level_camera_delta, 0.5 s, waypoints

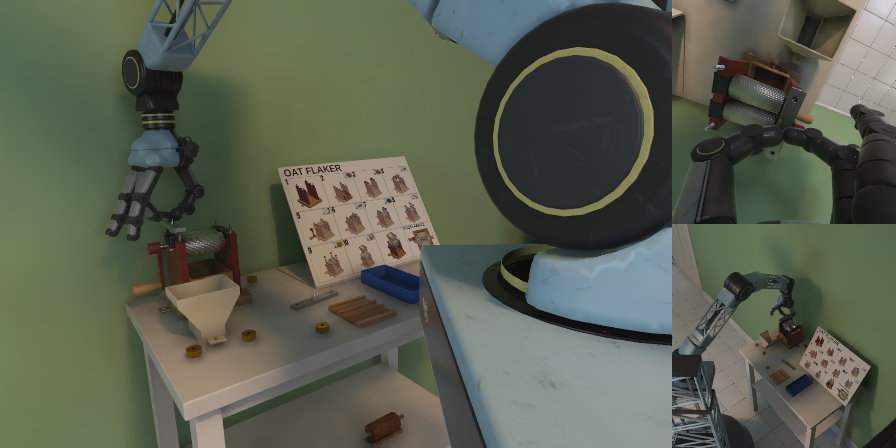R -336 167 852, 1 100 -1, -61 0 -79, 0, tips 0 -13 158, 30 95 176, 0 8 161, -30 103 173. Base. Camera 1155, -1 22 98, 100 4 0

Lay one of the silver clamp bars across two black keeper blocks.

R499511500t500514491i500500500m500478485r500506496 B500500500
